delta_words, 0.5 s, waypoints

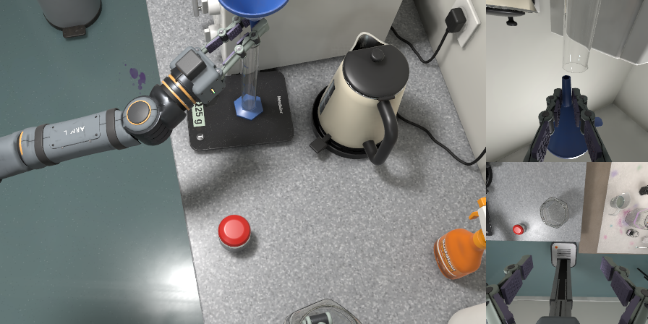R 94 619 -17, 0 100 0, 21 0 -98, 106. L 23 738 524, 73 -25 64, -64 9 76, 17. Camera 1060, 1 93 36, 100 -1 0

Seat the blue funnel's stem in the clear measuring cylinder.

R right 0 open 1 L left 2 down 3 away 4 tipaway 4 ccw 2 tipleft 3 close 17
